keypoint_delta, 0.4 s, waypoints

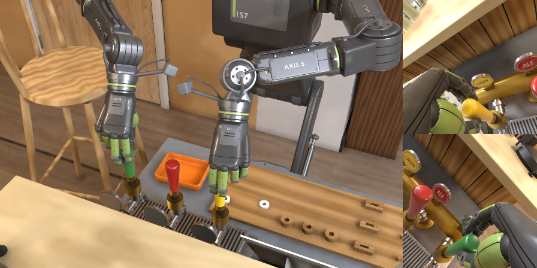R -174 736 802, 0 100 1, -17 1 -98, 21, tips 16 29 124, 24 65 125, 5 66 125, -10 41 57, -22 41 52. L 26 739 711, -1 100 1, 17 0 99, 21, tips 15 -28 124, 24 -65 125, 6 -63 125, -9 -40 58, -21 -40 52. Base. Camera 985, -1 65 76, 100 2 0

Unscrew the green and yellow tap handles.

R499499501480501481519500515t501528489i498486495m500486494r499503498l500500500 L500499500480500480518500515t504473490i498514496m499514494r499499499l500498498 B500500500
